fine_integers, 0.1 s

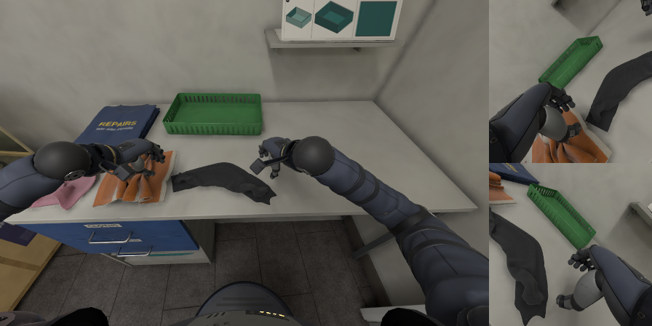R 483 -73 511, 17 5 -98, 94 29 18, 64, tips 15 7 124, 21 86 125, 4 87 125, -13 87 121, -28 89 109. L 472 272 515, 20 -6 -98, -93 31 -21, 31, tips 15 -24 124, 21 -70 125, 4 -70 125, -12 -70 121, -28 -72 109. Base. Head 0 49. Camera 128 0 922, 66 0 -75, 0 -100 0
48264,-7266,51113,17972,24372,2208,6406,1491,730,12423,2128,8610,12512,399,8663,12524,-1284,8676,12129,-2753,8912,10923,47248,27192,51527,-17622,24331,-2539,3097,1506,-2407,12438,2102,-6990,12537,373,-7017,12520,-1217,-7048,12143,-2779,-7237,10942,0,0,0,12,8509

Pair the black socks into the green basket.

49131,-5333,50796,16335,25739,2061,6409,1498,723,12425,2124,8632,12512,403,8685,12526,-1281,8697,12129,-2735,8908,10952,47244,27197,51530,-17622,24331,-2543,3130,1502,-2393,12441,2099,-6996,12535,373,-7014,12504,-1264,-7088,12178,-2714,-7230,10967,-4,0,0,5,8509
